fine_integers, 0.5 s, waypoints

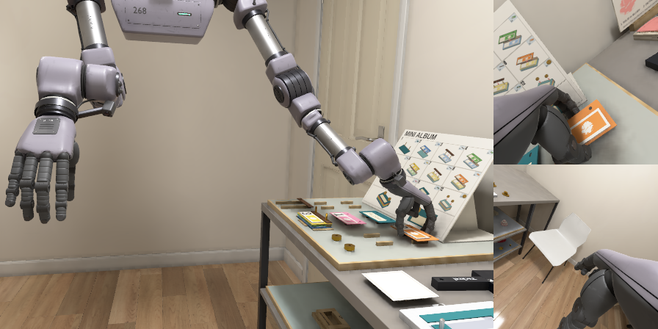R 607 -172 992, 0 0 -100, 100 0 0, 96, tips 15 -12 123, 26 105 124, 5 106 125, -16 106 122, -40 102 103. L 404 627 843, 0 2 -100, -2 -100 -2, 56, tips 15 -11 125, 24 -82 125, 5 -82 125, -12 -41 59, -27 -38 53. Base. Camera 1258 -31 1154, -96 23 -15, 23 97 3
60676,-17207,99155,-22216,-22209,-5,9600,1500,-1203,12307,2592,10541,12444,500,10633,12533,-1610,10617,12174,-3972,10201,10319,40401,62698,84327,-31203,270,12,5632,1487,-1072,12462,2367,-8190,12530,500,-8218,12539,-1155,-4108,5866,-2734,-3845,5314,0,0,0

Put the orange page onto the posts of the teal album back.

60650,-17209,99147,-22219,-22207,0,9600,1499,-1201,12307,2591,10539,12445,500,10631,12533,-1610,10615,12175,-3972,10200,10320,36342,57791,88612,-31211,277,35,4164,1494,-1867,12423,2373,-7801,12515,500,-7887,12501,-1143,-4114,5855,-2712,-3854,5302,9,-7,2
